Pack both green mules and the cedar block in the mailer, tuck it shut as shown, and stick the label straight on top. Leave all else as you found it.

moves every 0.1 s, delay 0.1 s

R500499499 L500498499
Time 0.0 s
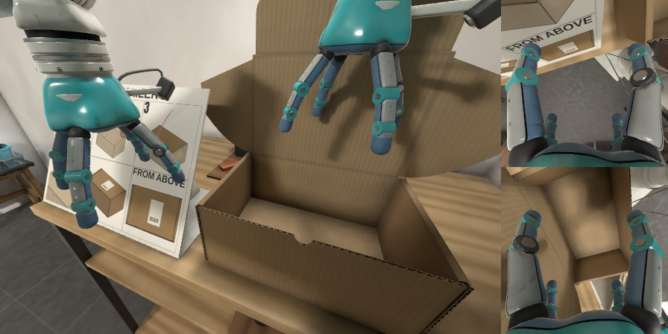C529 R528516308499600500401499490126t500427623i572500623m500572623r428500623e600473297 L455534302499600500599501510126t500573623i573500623m500427623r427500623e390493275 E494529

L500490501502500498500e495490500
L500476503505501494500e488478498
L500463508508501490500
L501455514511501488500
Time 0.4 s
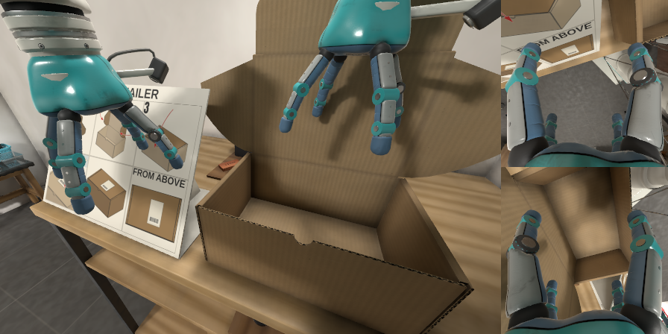C529 R528516308499600500401499490126t500427623i572500623m500572623r428500623e600473297 L455530303503600503599497509126t500573623i573500623m500427623r427500623e388488274 E494529

L503455521511501487500
L506457527511501487500
L507460532512501487500
L508463534512501486500
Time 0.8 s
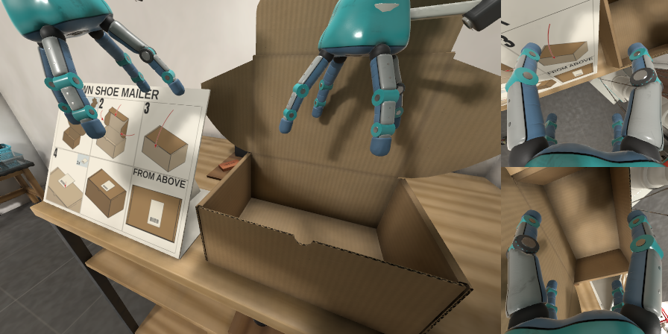C529 R528517308499600500401499490126t500427623i572500623m500572623r428500623e600473297 L458509314524595521596474505126t500573623i573500623m500427623r427500623e383482272 E494529

R500498499 L509466537512501486500
L510469539512501487500
L511471540512501487500
L511472540512501486500
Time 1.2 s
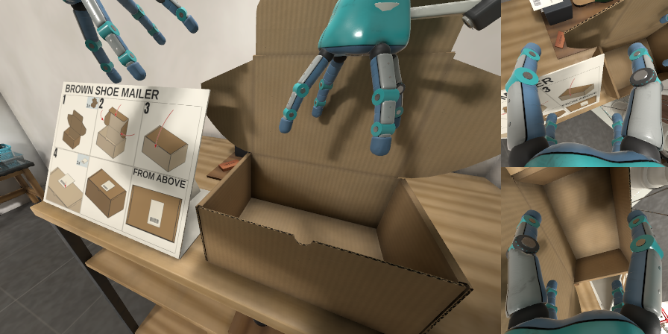C529 R528517308499600500401499490126t500427623i572500623m500572623r428500623e600473297 L463495332543582536589455497126t500573623i573500623m500427623r427500623e385480274 E494529

L512472541510501488500
L512472541507501493500
L512471540504500496500
L512470538
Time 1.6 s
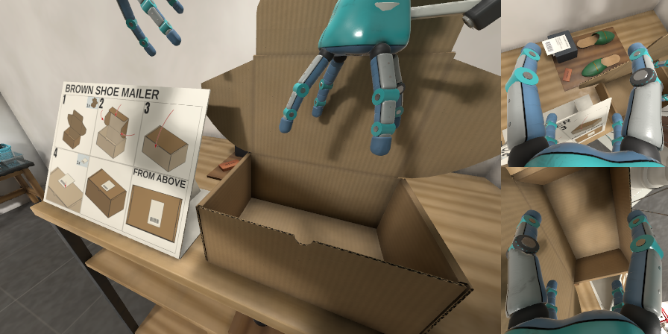C529 R528517308499600500401499490126t500427623i572500623m500572623r428500623e600473297 L468482350555570545581443489126t500573623i573500623m500427623r427500623e393479279 E494529

L510473532
L507478523
L504486513
hold
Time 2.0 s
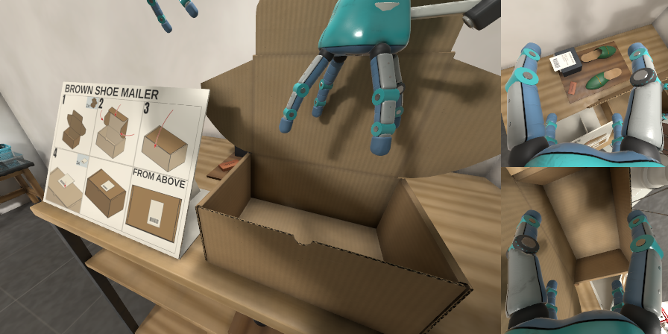C529 R528517308499600500401499490126t500427623i572500623m500572623r428500623e599473297 L472472363556569545581442489126t500573623i573500623m500427623r427500623e406469285 E494529

hold
L499499499500500500500
hold
R501497497t500505500i495500500m500495500r505500500 L500499496499500501500t500495500i495500500m500505500r505500500
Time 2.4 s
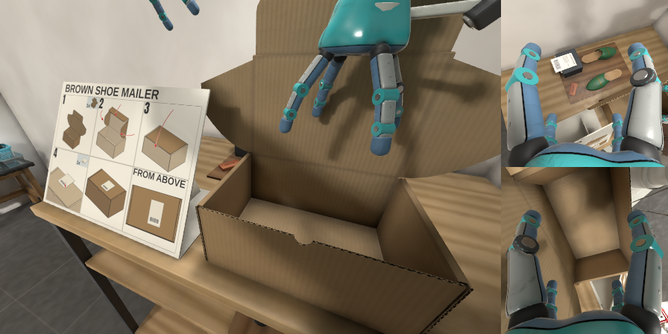C529 R528517308499600500401499490126t500427623i572500623m500572623r428500623e600473297 L472472364556569545581442489126t500573623i573500623m500427623r427500623e407468286 E494529

R502491487t500512500i488500500m500488500r512500500 L499504486497497503500t500488500i488500500m500512500r512500500
R504485477 L497509475494495505500t500488500i488500500m500512500r512500500
R504484476t500510499i490500499m500490499r510500499 L495514465490493507500t500490500i489500500m500511500r511500500
R503486480t500507499i490500499m500490499r510500499 L494516459488492508500t500494500i489500500m500511500r511500500
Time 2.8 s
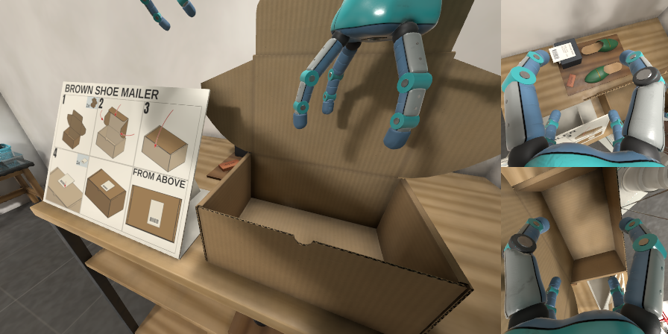C529 R529513301499600500401499489109t500439623i561500624m500561624r439500624e601471296 L471475357550575543584446497109t500561623i561500623m500439623r439500623e404468285 E494529

R502492489t500506500i489500500m500489500r511500500 L495519458488492509500t500495500i489500500m500511500r511500500
R501497496t500505500i488500500m500488500r512500500 L494519458488492509500t500495500i489500500m500511500r511500500
Rt500505500i487500500m500487500r513500500 L494519458487492509500t500494500i489500500m500511500r511500500e493503497
Rt500507500i488500500m500488500r512500500 L495519458487492509500t500493500i489500500m500511500r511500500
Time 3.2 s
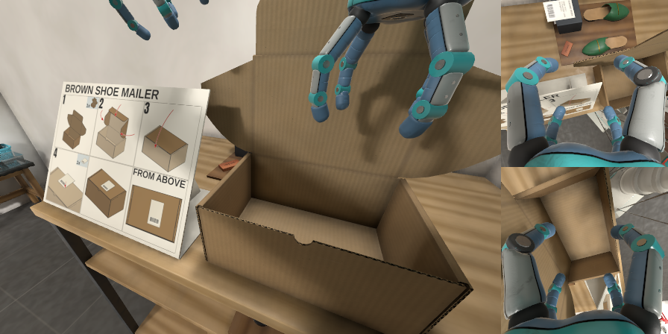C529 R530510298499600500401499489092t500445623i551500623m500551623r449500623e602469296 L468483341536586535589457515092t500555624i551500623m500449623r449500623e398469282 E494529

Rt500508500i488500500m500488500r512500500 L495520458487492509500t500492500i488500500m500512500r512500500
Rt500509500i490500500m500490500r510500500 L495520459488491509500t500491500i488500500m500512500r512500500
Rt500509500i495500500m500495500r505500500 L495521459488492509500t500491500i488500500m500512500r512500500e496497498
Rt500511500i496500500m500496500r504500500 L495521460487492509500t500490500i487500500m500513500r513500500e495490498
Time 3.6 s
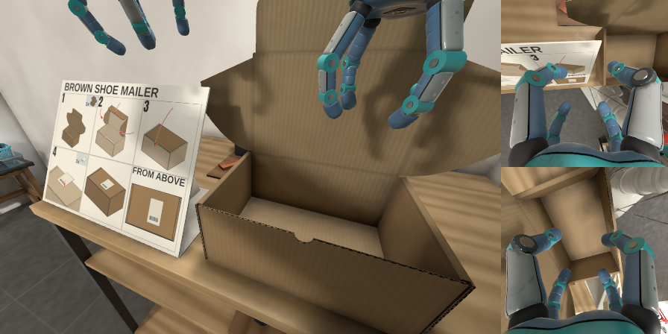C529 R530509298499600500401499490068t500455623i536500623m500536623r464500623e602469296 L465493320517596520591476535068t500545624i536500624m500464624r464500624e395469281 E494529

Rt500502500i495500499m500495499r505500499e499499500 L495521461487492509500t500488500i489500500m500511500r511500500e496486497
Rt500510498i482500495m500482495r518500495 L495520464489492509500t500487500i494500500m500506500r506500500e497491498
Rt500505500i499500500m500499500r501500500 L496516471491494507500t500487499i496500499m500504499r504500499e500500500
Rt500510498i490500497m500490497r510500497 L498510479493496504500t500496499i493500498m500507498r507500498e501497500
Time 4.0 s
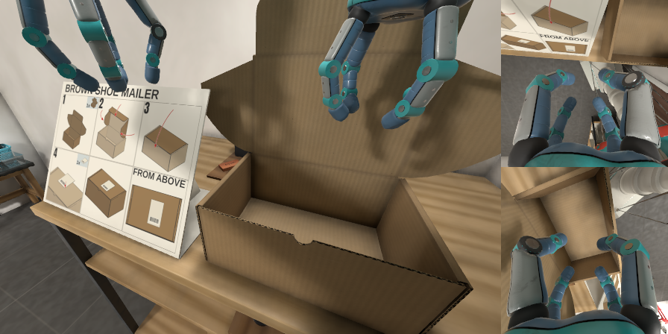C529 R530510298499600500401499490049t500464622i526500621m500526621r474500621e602470296 L462504304503600505587495549043t500531624i525500624m500475624r475500624e393466280 E494529

Rt500501501i508500502m500508502r492500502 L499505489496498502500t500490496i482500493m500518493r518500493
R500498499 Lt500498499i497500499m500503499r503500499
Lt500491497i491500496m500509496r509500496
Lt500501502i509500503m500491503r491500503
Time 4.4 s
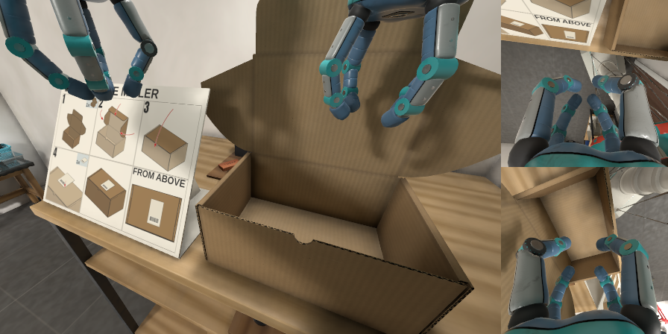C529 R530510298499600500401499490049t500468623i530500622m500530622r470500622e602469296 L462506300500600500586500551025t500523621i515500620m500485620r485500620e393465280 E494529

Lt500501502
hold
R500498498 L501498498
R500497498
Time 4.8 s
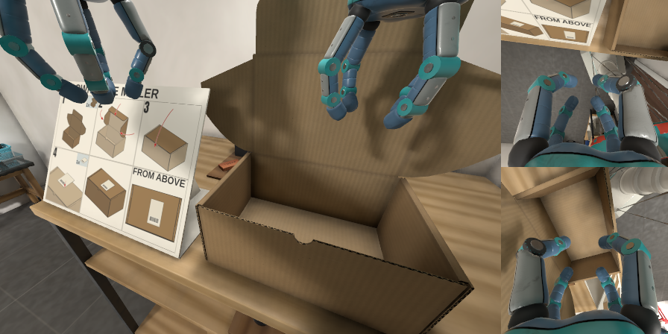C529 R530510298499600500401499490052t500467623i533500623m500533623r467500623e602469296 L462506300500600500586500551032t500523623i522500623m500478623r478500623e393465280 E494529

hold
L500498499
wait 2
R500496499e500498500 L500496499e500498500
R500489499e499493500 L500489499e500492500
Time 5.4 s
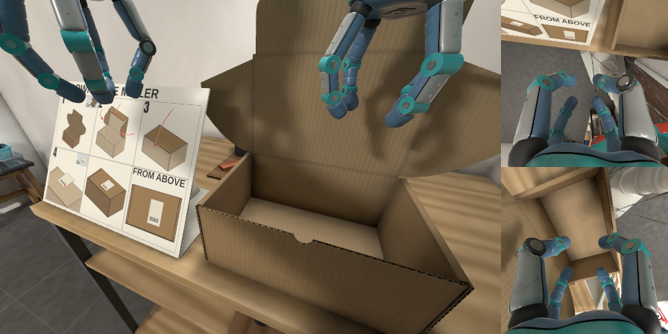C529 R530509297499600500401499489052t500467623i533500623m500533623r467500623e602469296 L462505300500600500586500551033t500524623i523500623m500477623r477500623e394465280 E494529

R500481499e499486500 L500481499e500484500
R500476499e499481500 L500475499e501479500
R500474499e499480500 L500474499e501478500
R500476499e499481500 L500476499e501479500
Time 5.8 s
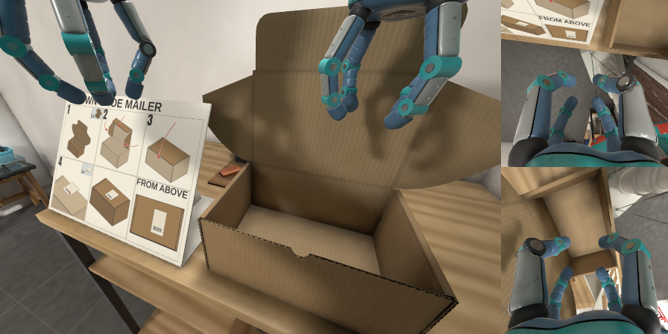C529 R530510298499600500401499490052t500467623i533500623m500533623r467500623e601471296 L462505300500600500586500551033t500524623i523500623m500477623r477500623e394466280 E494529

R500481499e499485500 L500481499e500483500
R500489499 L500489499
hold
hold
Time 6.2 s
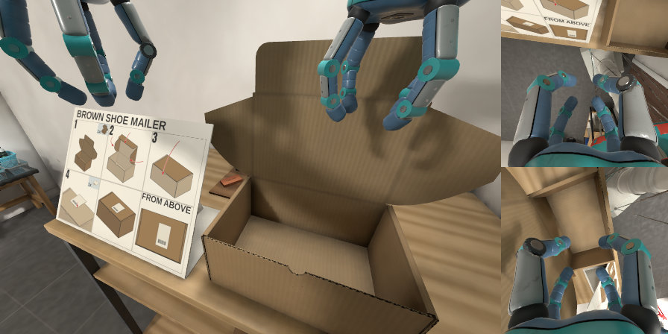C529 R530510298499600500401499490052t500467623i533500623m500533623r467500623e601473296 L462506300500600500586500551033t500524623i523500623m500477623r477500623e394467280 E494529

hold
hold
hold
B497500505
B489500518
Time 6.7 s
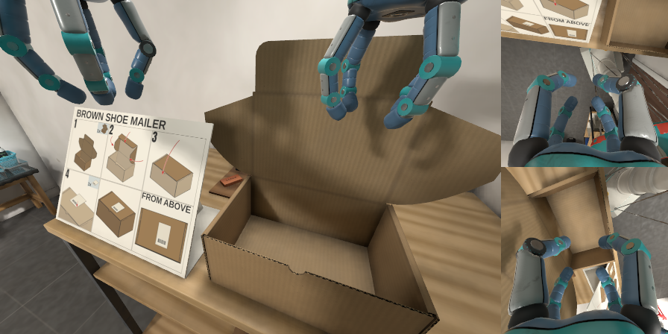C529 R530510298499600500401499490052t500467623i533500623m500533623r467500623e601472296 L462506300500600500586500551033t500524623i523500623m500477623r477500623e394466280 E494529

R499498497 B479499536
L500497494 B470500550
B464501560
L500499498 B462502570
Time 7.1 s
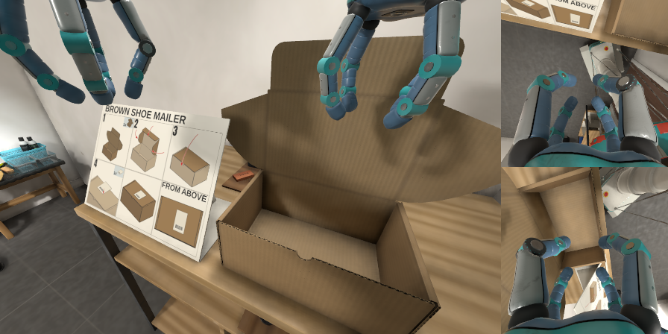C530 R529510297499600500401499489052t500467623i533500623m500533623r467500623e601472296 L462506300500600500586500551033t500524623i523500623m500477623r477500623e394466279 E494529

B463503574
R499499501 L499499501 B468504573
B475505566
B485507553
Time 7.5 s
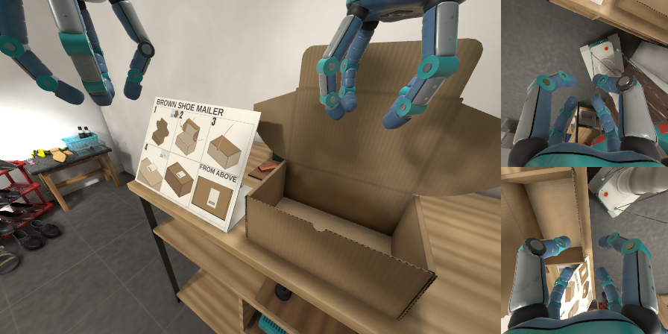C529 R529510298499600500401499490052t500467623i533500623m500533623r467500623e601472297 L461506300500600500586500551033t500524623i523500623m500477623r477500623e394467280 E494529

B495508538
B499508526
R501500501 L501500502 B500508523
B500509530
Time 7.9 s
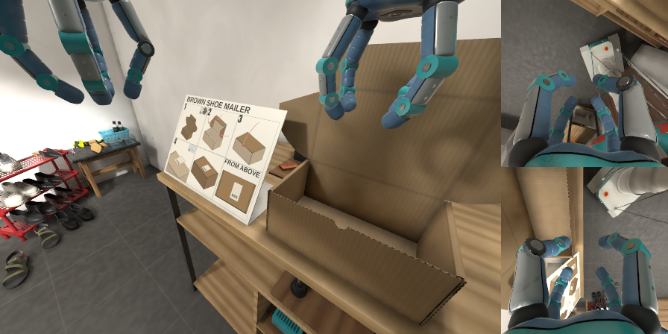C530 R529510298500600500401500490052t500467623i533500623m500533623r467500623e601472296 L461506300500600500586500551033t500524623i523500623m500477623r477500623e394466279 E494529

B500510535
B500511544
B500513553
L500499500 B500514559
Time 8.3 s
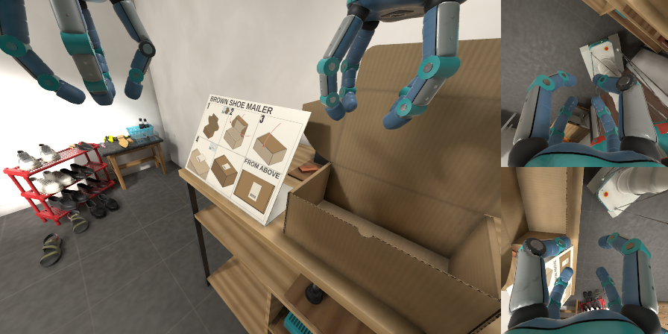C529 R530510298499600500401499490052t500467623i533500623m500533623r467500623e599472299 L461506300500600500586500551033t500524623i523500623m500477623r477500623e392467278 E494529

B499516563
R499498499 B499518566
L500499499 B499521572
B500524573
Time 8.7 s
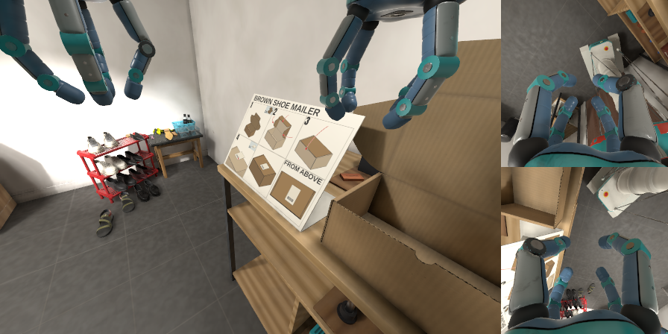C529 R529510298499600500401499490052t500467623i533500623m500533623r467500623e600472296 L461506300500600500586500551033t500524623i523500623m500477623r477500623e394467280 E494529

B500526571
R500499500 L500498500 B499529567
L500498499 B499533562
B498535562
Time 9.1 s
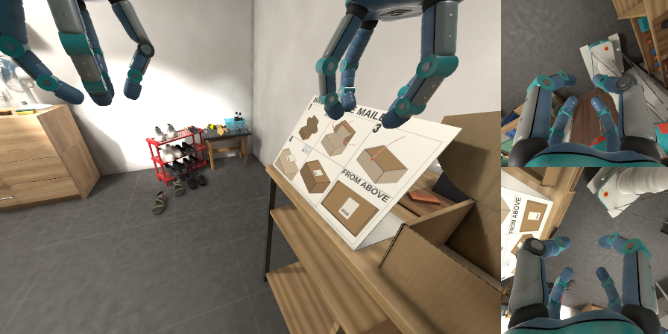C529 R529510298499600500401499490052t500467623i533500623m500533623r467500623e598472299 L461506300500600500586500551033t500524623i523500623m500477623r477500623e392467277 E494529

B498538555
B498541550
B498544541
B497546529
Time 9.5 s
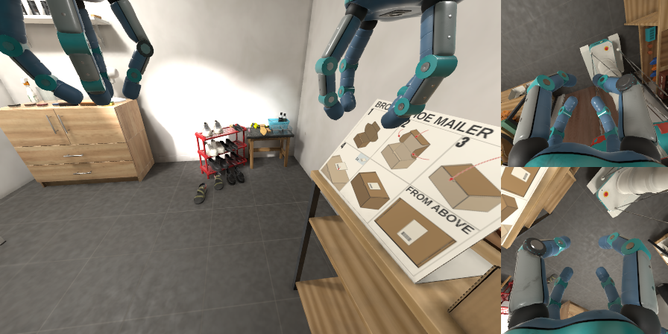C529 R529510298499600500401499490052t500467623i533500623m500533623r467500623e600472297 L461506300500600500586500551033t500523623i523500623m500477623r477500623e393467279 E494529

B497548528
B497548533
B498550526
B499551522
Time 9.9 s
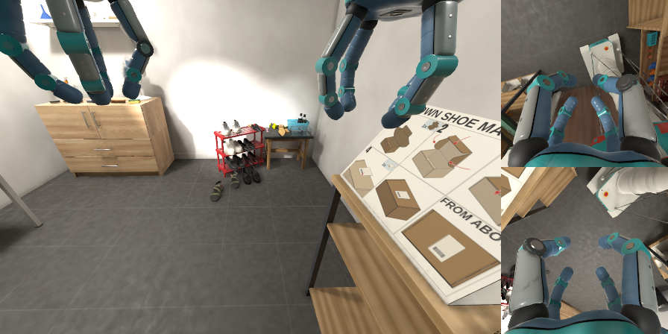C529 R529510298499600500401499489052t500467623i533500623m500533623r467500623e600472296 L461506300500600500586500551033t500523623i523500623m500477623r477500623e393466279 E494529

R501499499 B504551517
B514552510
L498500502 B528552488
R501501505 B540551478
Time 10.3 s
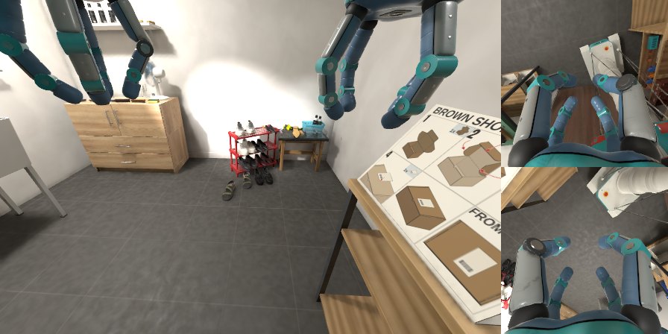C529 R529509298499600501401499489052t500467623i533500623m500533623r467500623e600473298 L461505300500600500586500551033t500523623i523500623m500477623r477500623e393467281 E494529

B550550478
L501499500 B558549478
B564548478
B567547478
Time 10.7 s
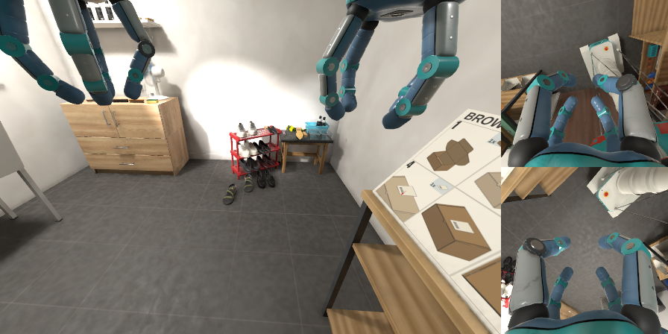C529 R529510298499600500401499490052t500467623i533500623m500533623r467500623e600472296 L461506300500600500586500551033t500523623i523500623m500477623r477500623e394467280 E494529

B568546478
B566545477
B561544477
B554543477
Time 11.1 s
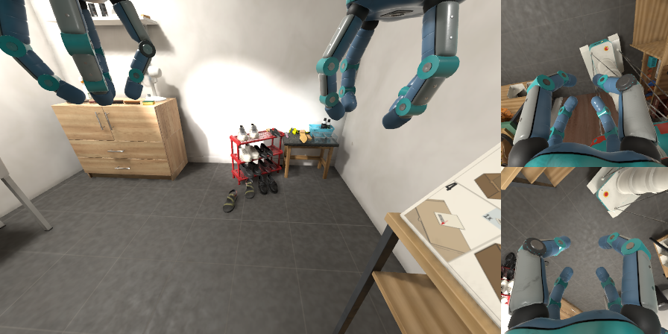C530 R529510298499600500401499490052t500467623i533500623m500533623r467500623e601472296 L461506300500600499586500551033t500523623i523500623m500477623r477500623e394466279 E494529

R501498497 B544543477
B532542477
B520542476
B511542474
